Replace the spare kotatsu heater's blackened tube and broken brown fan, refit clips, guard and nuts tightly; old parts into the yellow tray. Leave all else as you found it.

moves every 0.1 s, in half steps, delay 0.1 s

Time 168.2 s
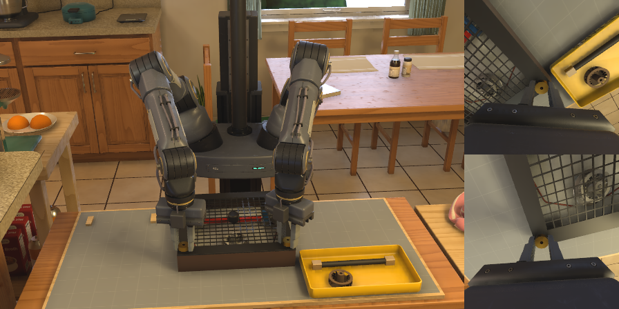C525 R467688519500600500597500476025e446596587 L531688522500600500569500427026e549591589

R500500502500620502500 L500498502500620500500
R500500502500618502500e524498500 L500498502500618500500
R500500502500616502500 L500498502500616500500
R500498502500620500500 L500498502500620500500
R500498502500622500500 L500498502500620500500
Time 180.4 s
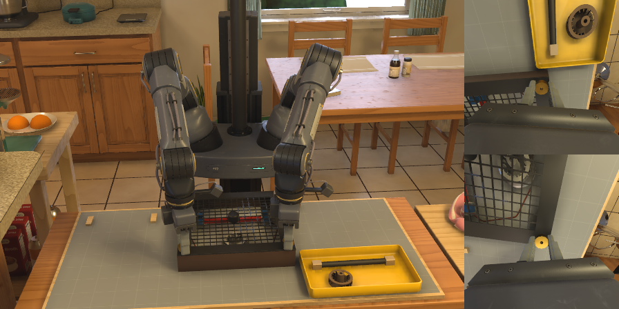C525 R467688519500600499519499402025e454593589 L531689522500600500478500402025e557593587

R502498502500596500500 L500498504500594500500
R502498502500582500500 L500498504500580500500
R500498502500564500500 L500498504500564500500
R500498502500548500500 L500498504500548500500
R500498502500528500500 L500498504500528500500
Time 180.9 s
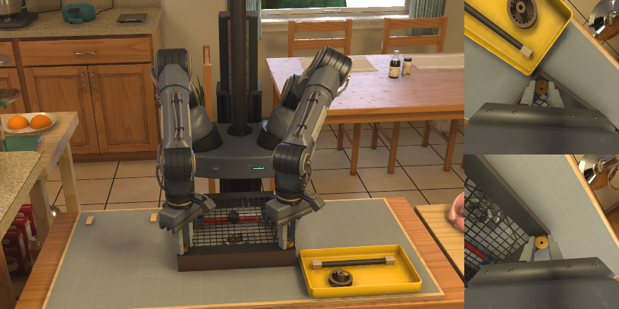C525 R467688519500600500442500419025e460593589 L531689522500600500416500446025e562595586

hold
hold
L500498502500500500500
R500498502500500500513 L500498502500500500513
hold
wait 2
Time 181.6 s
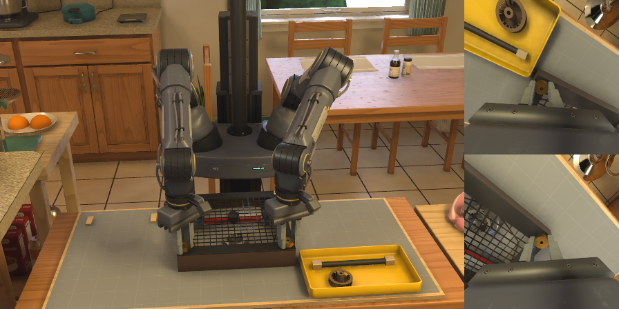C525 R467688519500600500433500426025e461593589 L531689522500600500410500457025e563596586

hold
hold
R500500502
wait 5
R498498502
hold
hold
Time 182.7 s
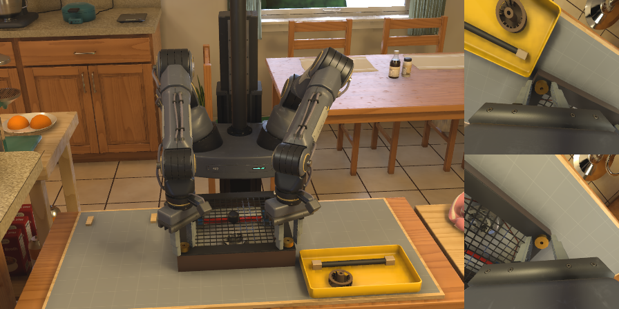C525 R467688519500600500433500426038e461593589 L531689522500600500410500457038e563596586

hold
R500490502 L500482502
R500478504500500500503 L500466502500498500503
R498466504500498500500 L501460508500486500500
R498462506500492500500 L503466514500470500500
R497466512500478500500 L504476526500440500500
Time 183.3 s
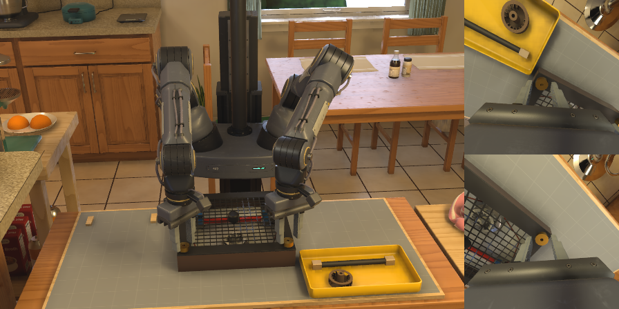C525 R467686519500600500433500426038e461591590 L531684522500600500411500455038e563593588

R497478522500464500500e479478513 L506488536500412500503
R494488532500446500500 L507498544500394500500
R491496541500430500500 L507502546500386500500e480462529
R489502547500420500500 L509506548500382502500e476464530
R487504551500416500500 L509506548500382502500
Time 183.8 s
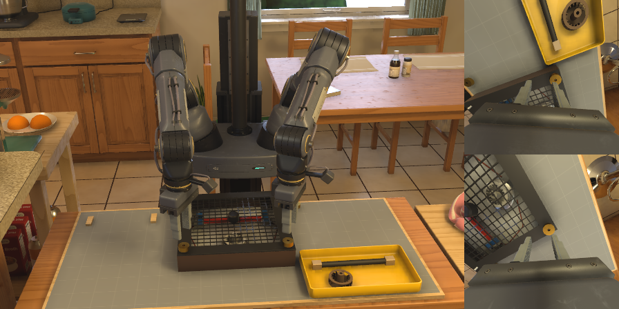C525 R465680525500600500467500406041e455585595 L533681531500600500471500404041e561584595

R489504551500414500500 L509506548500380500500
R489504551500414500500 L509506548500380500500
R489504549500414500500 L509506546500382500500
R489504551500412500500 L509508548502380500500
R489504551502414500500 L507508546500382500500
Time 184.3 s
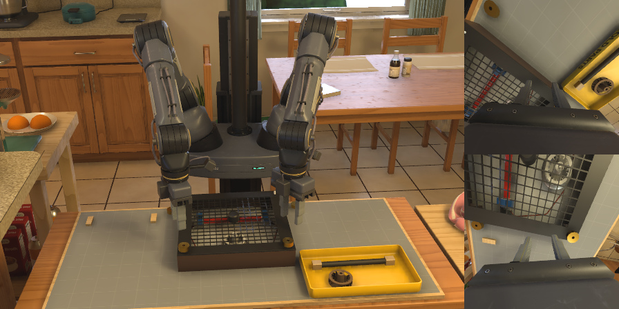C525 R462681538500600499543499410041e446578602 L535683543500600499571499429041e554575603

R487506551502412500500 L509508548500380502500
R489506549500412500500 L509506548500380502500
R489504551500414500500 L509506548502380500500
R489504551500414500500 L509506548502380500500e452488525
R489504549500414500500 L509508548500382500500
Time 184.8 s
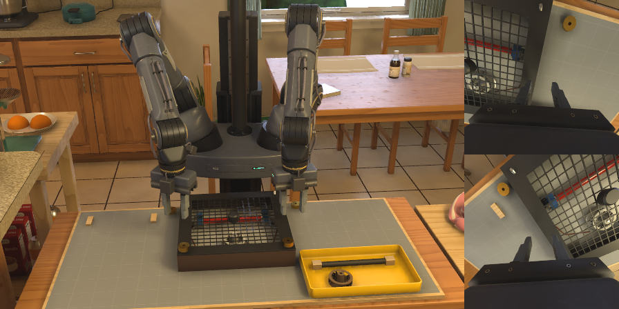C525 R459683551500600500594500467041e437574608 L537685555500600500596500529041e545570610

R489504551500412500500 L509508550500380500500
R489504551500414502500 L509508548500382500500
R489504551500412502500 L509508546500380500500
R489506551500412500500e463500520 L509508548500380500500
R489506549502414500500 L509506548500382500500
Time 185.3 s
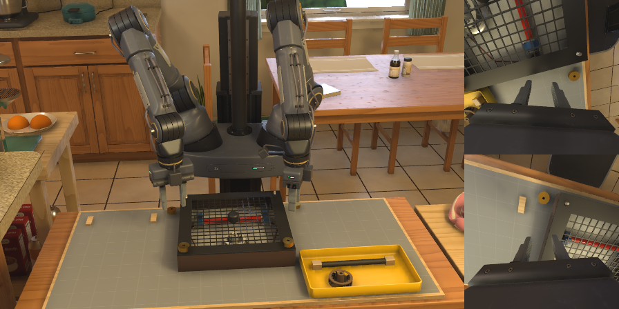C525 R457684564500600499590501543041e428572614 L540687567500600500519500598041e533568617

R489506549502416500500 L509508548500382500500
R491506549500416500500 L509508546500382500500
R491508549500416500500 L509508546500382500500
R491512543500426500500 L509506546500386502500
R492514537500438500500 L509506544500392502500
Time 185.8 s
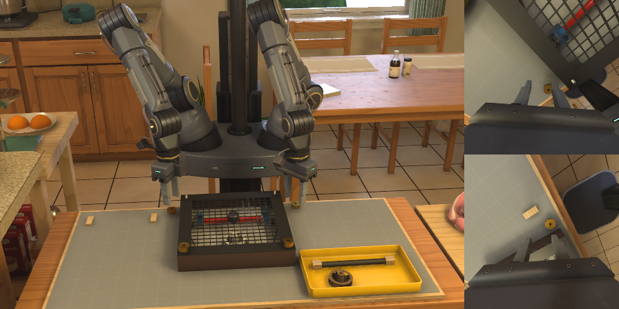C525 R454687576500600500534500594041e421571620 L542690579500600499423501563041e521569623

R496516528500452500500 L506506536502410500500
R497520520500466500500 L506506528502432500500
R499520510500482500500 L505508516500460500500
R500516504 L503510508500484500500
L502508504
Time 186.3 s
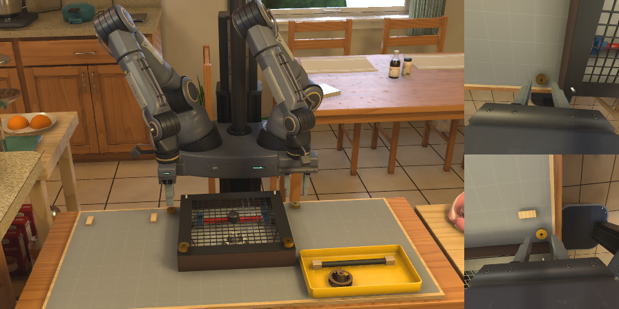C525 R452691583500600500496500600041e418573620 L543691587500600500400500498041e513572626

R500502502500500500500
R500498502
hold
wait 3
R502498500
hold
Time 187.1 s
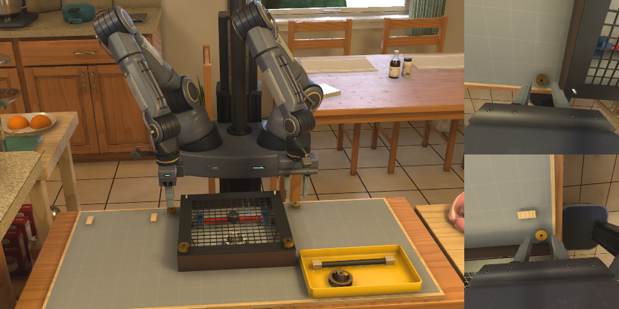C525 R452693583500600500495500600041e418573619 L543693587500600500400500495041e513573625

hold
hold
R502508502 L500508502
R502520500 L500520502
R502532500 L502532502
R502536500 L502536502
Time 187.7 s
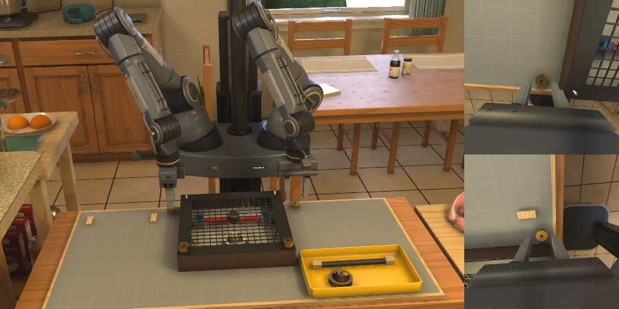C525 R452695582500600500495500600041e418574617 L543695587500600500400500495041e513573623

R502530502 L502532502
R502520502 L500520502
L500510502
hold
hold
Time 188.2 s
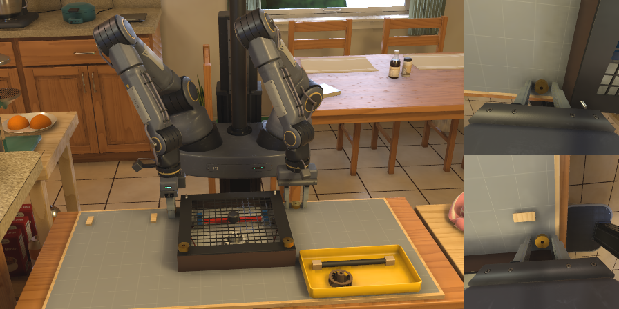C525 R453702582500600500495500600041e420578611 L543701587500600500400500495041e514576617

R500498502500500500481 L500498500500500500481
hold
hold
hold
hold
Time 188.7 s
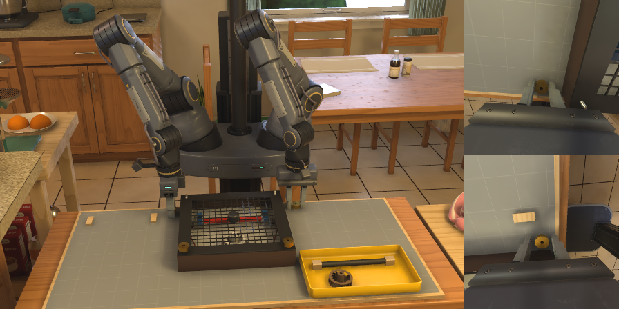C525 R452701582500600500495500600041e419578612 L543701587500600500400500495029e514576617

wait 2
L502498502500500500496
R502500502500500502496
hold
R502498502500500500500
hold
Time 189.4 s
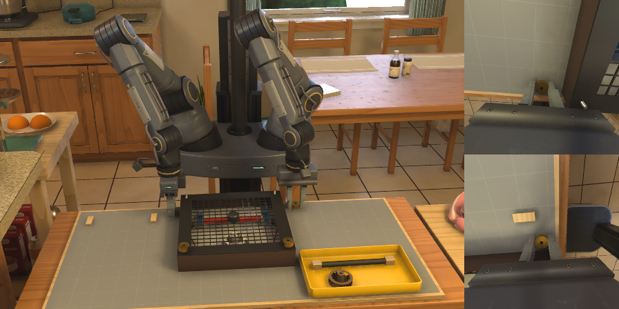C525 R452701582499600500495500600025e420578611 L543701587500600500400500495026e514576617

hold
R500484500 L500494502
R502466500500496500500 L500486502
R504444502500480500500 L500472502
R508430503500458500500 L498460502498498500500
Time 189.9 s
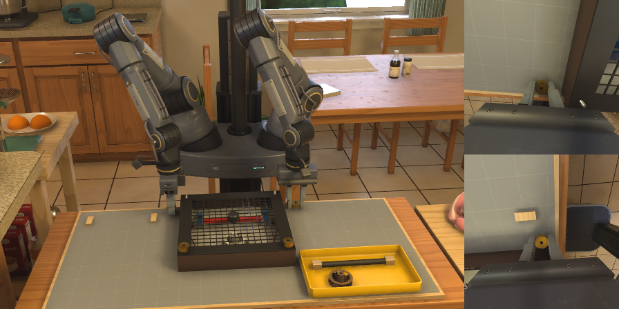C525 R453698582500600500494500600025e419576614 L543700587500600500400500495026e514576618

R512432503500432500500 L488446501500496500500
R516440503500412500500 L478438499500492500500
R518454503500398500500 L468436498500490500500
R520464503500392500500 L462440498500488500500
R520470503500388500500 L458446499500488500500e464506560
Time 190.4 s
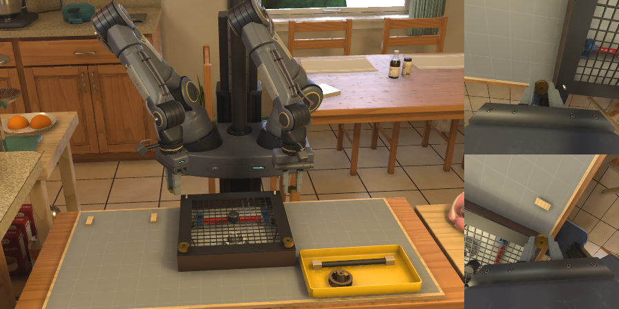C525 R456683582500600500436500577025e416571625 L539686587500600500400500490026e509571633

R520472503500390500500 L462454498500488500500e459516551
R520472503500388500500 L468462500500490500500e457524541
R520474503500390500500e480514497 L474472500500492500500e460528531
R518476503500396500500 L482482499500494500500e467524518
R516482503500406500500 L488490501500496500500e479520509
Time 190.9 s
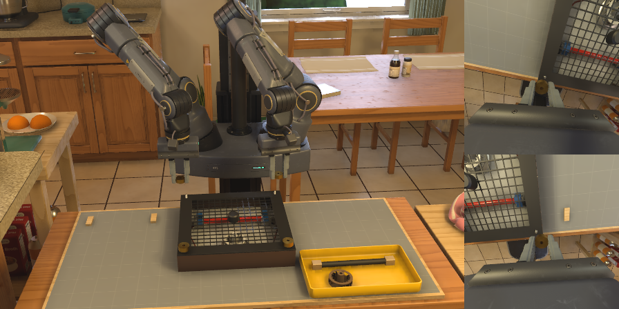C525 R461675583500600500401500486025e412573626 L529675586500600500402500480026e499575646

R514490503500428500500 L496498502e488512501
R512496503502446500500 L500506502
R508506501500468500500
R504512502500486500500
R500510502
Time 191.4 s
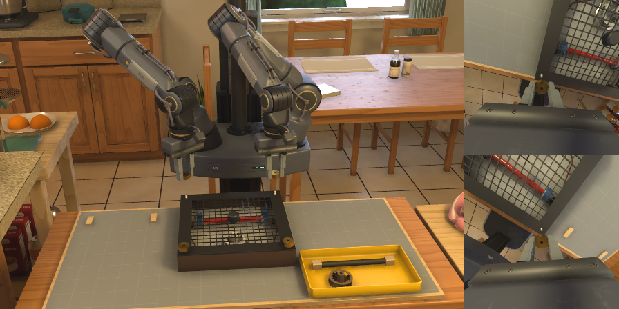C525 R464674583500600500426500433025e409576623 L528675586500600500402500479026e496578647

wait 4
R502498502
hold
hold
R502510502 L502512502
R502526502 L502526502
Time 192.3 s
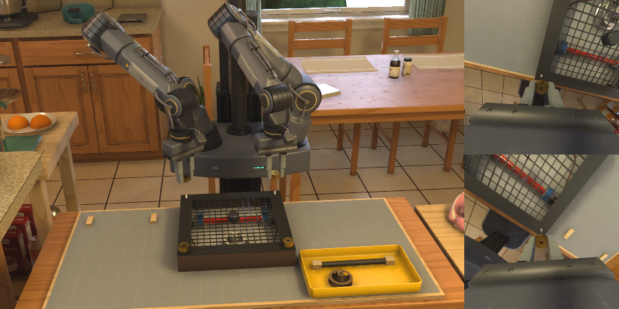C525 R464675583500600500427500432025e409577622 L528675586500600500402500479026e496578647

R502542502 L502542502
R502548502 L502548502
R502538502 L502540502
R502526502 L502526502
R500516502 L500516502
